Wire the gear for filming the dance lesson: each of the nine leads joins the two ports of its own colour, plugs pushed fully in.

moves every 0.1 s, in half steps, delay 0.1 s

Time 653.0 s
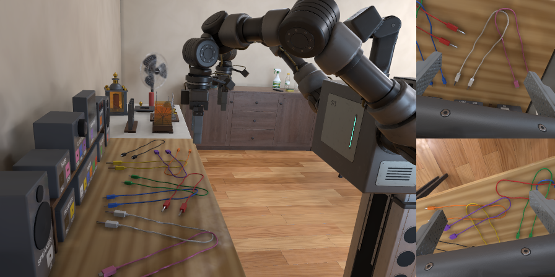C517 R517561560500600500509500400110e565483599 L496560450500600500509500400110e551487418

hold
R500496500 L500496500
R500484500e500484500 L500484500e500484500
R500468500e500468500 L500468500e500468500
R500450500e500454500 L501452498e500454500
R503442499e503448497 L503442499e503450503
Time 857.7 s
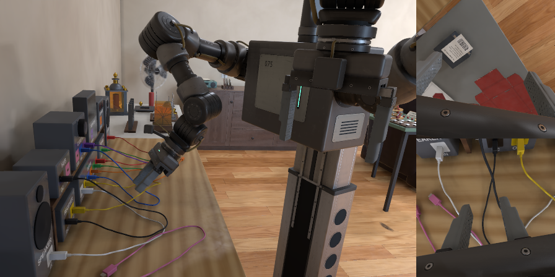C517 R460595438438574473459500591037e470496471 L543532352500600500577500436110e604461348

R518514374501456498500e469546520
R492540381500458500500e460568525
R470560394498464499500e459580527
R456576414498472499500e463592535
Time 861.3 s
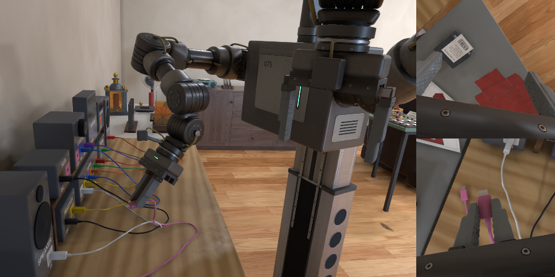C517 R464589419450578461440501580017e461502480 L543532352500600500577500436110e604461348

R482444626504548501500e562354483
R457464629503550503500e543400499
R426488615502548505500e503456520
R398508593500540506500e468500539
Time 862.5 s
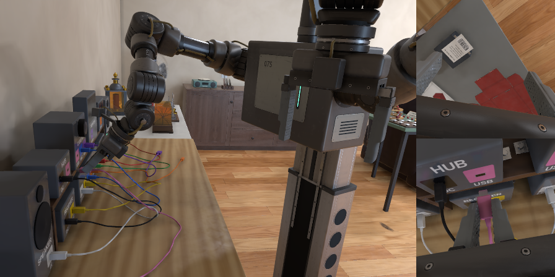C517 R418589449434574489483499599017e450497500 L543532352500600500577500436110e604461348

hold
R503498499499500502500
R502500501
hold
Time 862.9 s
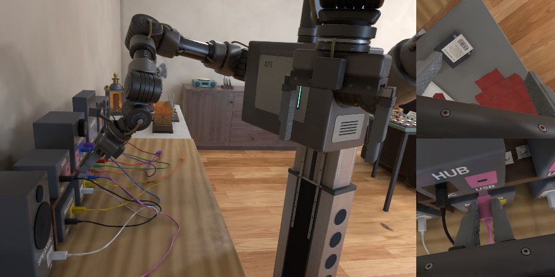C517 R418589448434574488483500598017e450497500 L543532352500600500577500436110e604461348

hold
R490500498
R484500498
R485500499
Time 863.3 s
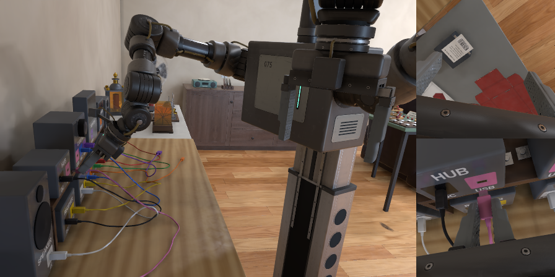C517 R416589448433574488483500598017e450497500 L543532352500600500577500436110e604461348

hold
hold
hold
hold
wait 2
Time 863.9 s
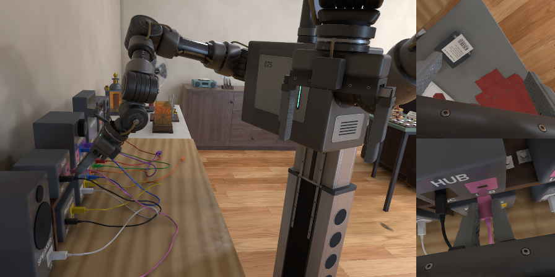C517 R416589448434574488483500598017e450498501 L543532352500600500577500436110e604461348

R501498498
hold
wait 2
R494500500
R487500501e491514512
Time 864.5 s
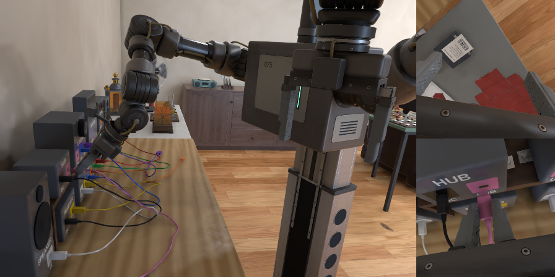C517 R416589448434574488483500598017e450497501 L543532352500600500577500436110e604461348

R475500499e488520521
R467500498e489518517
R459500495e493512512
R452500492
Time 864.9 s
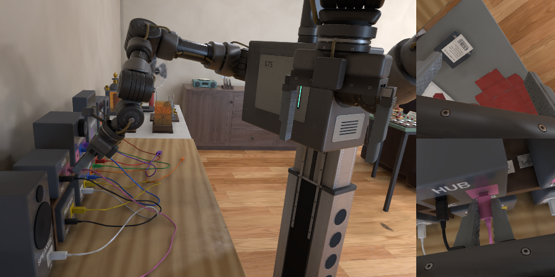C517 R413589448435575489482500598017e448500504 L544532353500600500577500436110e604461348

R452502492499502504500
R462500494
R477500498
R494500500
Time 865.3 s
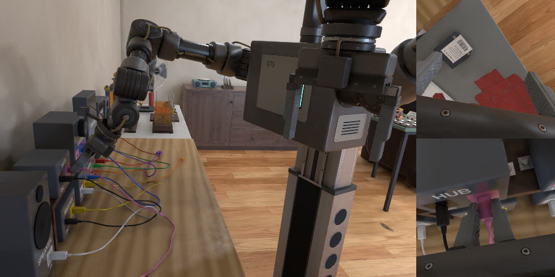C517 R412589448436576489483499598017e448501504 L545532353500600500577500436110e604461348

R500500500
R504500501
R504500501
hold
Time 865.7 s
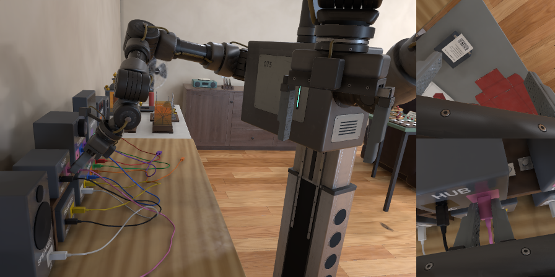C517 R412589448434574489483500599017e448501504 L543532352500600500577500436110e604461348

hold
hold
R504500500500500500511
hold
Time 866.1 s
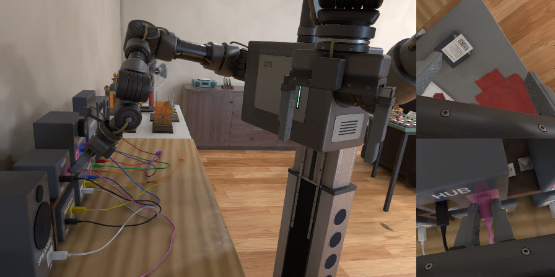C517 R412589448434574488483500599017e448501504 L543532352500600500577500436110e604461348

hold
hold
R506496500
R528482504
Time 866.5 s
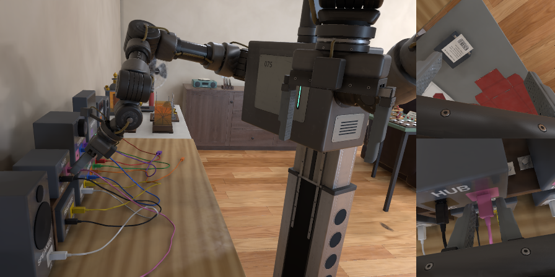C517 R413589448434574489483500599028e448501503 L543532352500600500577500436110e604461348

R558468505
R594470495500494500500e525460463
R617488479500488500509e541458432
R621512454500480500500e548480415
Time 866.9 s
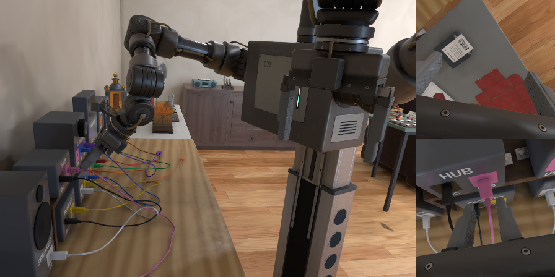C517 R425584448434574486480500598028e452494497 L543532352500600500577500436110e604461348

R613528430500474500500
R594546407501468498500
R579554395501464498500
R562562389500462500500e530554445
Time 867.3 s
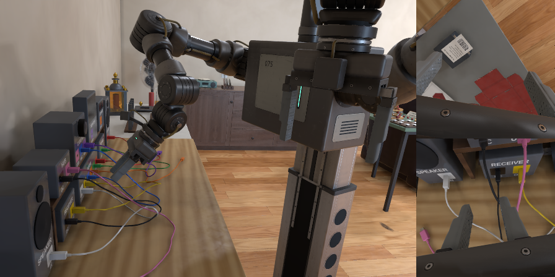C517 R446590433438574475463500593037e460499482 L543533352500600500577500436110e604461348

R555566384500460500500e528560451
R546568381500460500500e516576470
R539570382500460500500e507590481
R527574386498462499500e507592488
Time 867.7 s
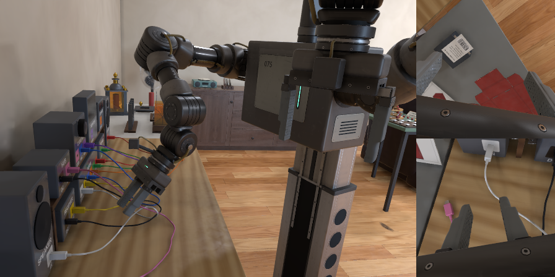C517 R456603411446575461441500580037e464513475 L543532352500600500577500436110e604461348

R522576393498464499500e510594491
R514570413498470499500e513586494
R509560437498478499500e514574497
R503536465497486501500e509544499
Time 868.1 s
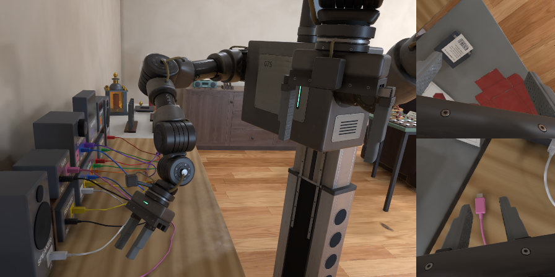C517 R461617392456575450425500566037e467529472 L543532352500600500577500436110e604461348

Re501518503
hold
hold
hold
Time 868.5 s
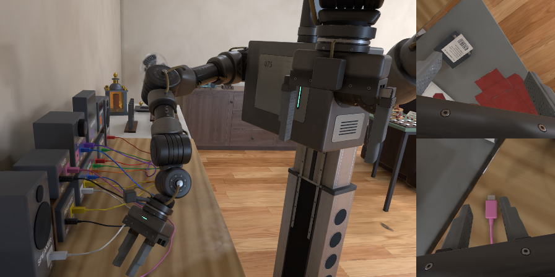C517 R461620389458574448422500563037e468531473 L543532352500600500577500436110e604461348

hold
R497516497e500522506
R493534495500498500500e503542508
R491544495e505544508
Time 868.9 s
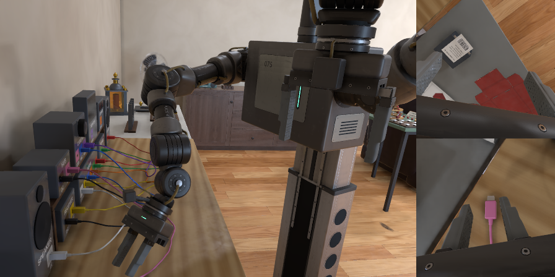C517 R461622389458574448422500563037e468535473 L543532352500600500577500436110e604461348

R493542497500496500500e507536505
R498536499e507530503
R500528500e508530501
Re503518503
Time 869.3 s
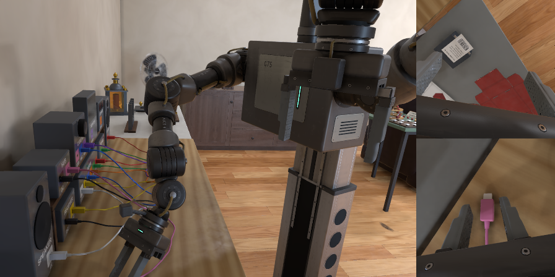C517 R459629388459574447421500561037e469540474 L543532352500600500577500436110e604461348

R500504500
hold
R500502500500500500463
hold
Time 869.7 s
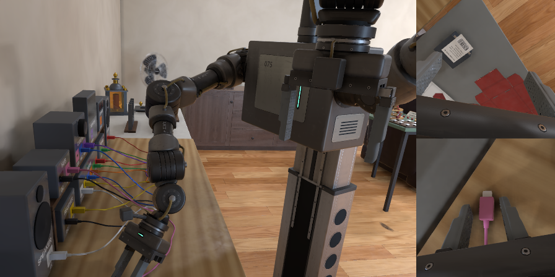C517 R460631388459574447421500561037e469543474 L543532352500600500577500436110e604461348

hold
hold
hold
hold
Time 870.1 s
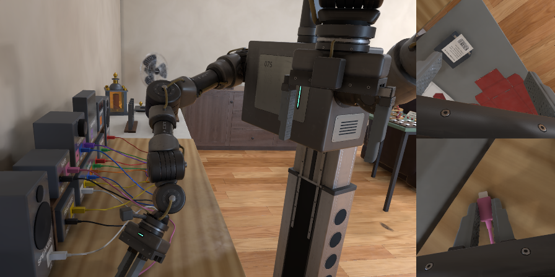C517 R459631388459574447421500561017e469543474 L543532352500600500577500436110e604461348

hold
hold
R499470502501502498500
R496436509
R485406528503508499500
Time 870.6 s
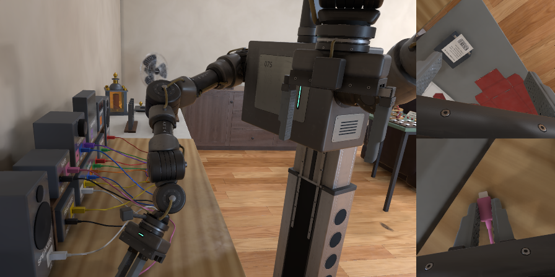C517 R460628388459575447421500562017e467539475 L543532352500600500577500436110e604461348

R477402553505512498500
R468406578508520497500
R461416594508524497500e454438547
R457430606508526497500e459444551
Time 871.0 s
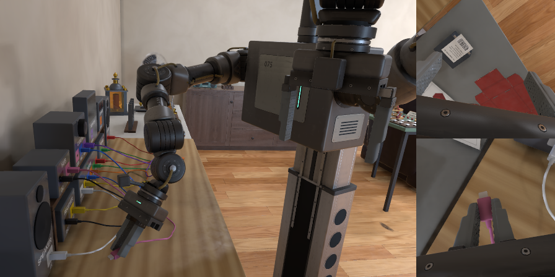C517 R455610399456577454427500568017e458527483 L543532352500600500577500436110e604461348

R457440612507528498500e459448551
R458450619505530498500e464454555
R460454622504530500500e474430546
R461460624504530500500e482408540
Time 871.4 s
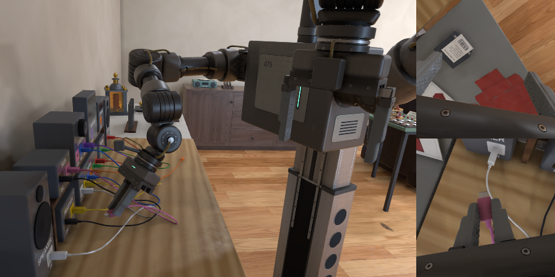C517 R447599421450579464441498580017e451516494 L543533352500600500577500436110e604461348

R463464629504532501500e492398533
R467468631502532501500e495410535
R468472633501532503500e496422537
R472476633499532504500e499434536
